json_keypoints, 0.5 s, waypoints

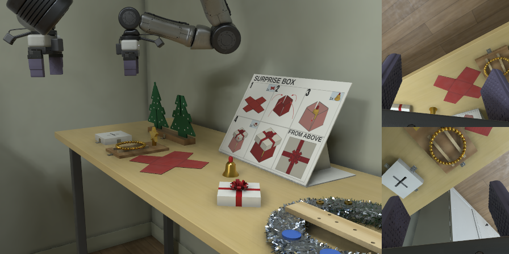R 219 -289 283, 0 0 -100, -11 99 0, 94. L 421 -66 298, 0 0 -100, -12 -99 0, 94. Base. Camera -49 1082 368, 5 -98 -20, -100 -5 -1
{"right": {"points": [219.3, -289.3, 403.2, 225.2, -345.9, 283.3, 213.0, -232.9, 283.2]}, "left": {"points": [421.0, -66.4, 417.8, 414.0, -122.9, 297.8, 428.1, -9.7, 297.9]}, "base": [0.0, 0.0, 0.000]}

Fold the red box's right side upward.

{"right": {"points": [149.5, -238.7, 291.3, 182.5, -282.0, 171.0, 115.9, -194.5, 171.5]}, "left": {"points": [307.3, -54.2, 337.3, 270.3, -94.5, 217.2, 345.3, -14.0, 217.5]}, "base": [0.1, 0.0, 0.000]}
